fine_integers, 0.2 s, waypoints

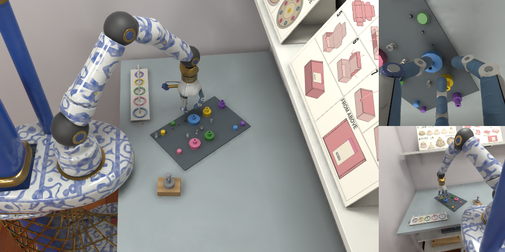R 451 262 73, 0 0 -100, 49 87 0, 35, tips 0 -25 147, 22 13 147, -22 13 147. Base. Camera 337 -819 1220, 7 65 -76, 99 -10 0
45117,26242,7326,-8030,-30329,-2,3478,0,-2522,14676,2206,1286,14651,-2199,1276,14662,0,0,0

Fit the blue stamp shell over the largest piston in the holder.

46737,23975,6541,-8217,-30298,14,3475,0,-2531,14675,2212,1299,14646,-2214,1274,14657,11,-11,-6
